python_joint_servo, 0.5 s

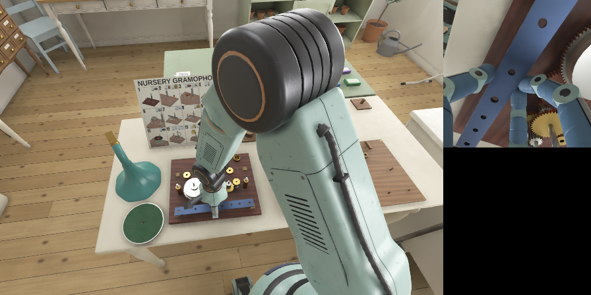R joints -29 34 128 -16 13 46, 318 187 50, 1 -1 -100, 100 -3 1, 19, tips 0 -34 148, 7 6 147, -7 6 147. Torso joints 304. Base. Head -8 54. Camera 43 200 759, 58 -8 -81, -14 -99 0
arm.servo_j([-0.514, 0.597, 2.233, -0.271, 0.227, 0.806])
arm.gripper.move(0.019)
arm.move_thumb(0.000, -0.034, 0.148)
arm.move_index(0.007, 0.006, 0.147)
arm.move_middle(-0.007, 0.006, 0.147)
torso.move(0.304)
base.move(0.000, 0.000, 0.000)
head.move(-0.142, 0.943)

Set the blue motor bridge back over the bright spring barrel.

arm.servo_j([-0.490, 0.359, 2.159, -0.105, 0.537, 0.606])
arm.gripper.move(0.003)
arm.move_thumb(0.000, -0.028, 0.146)
arm.move_index(0.001, -0.005, 0.141)
arm.move_middle(-0.002, -0.006, 0.141)
head.move(-0.144, 0.943)
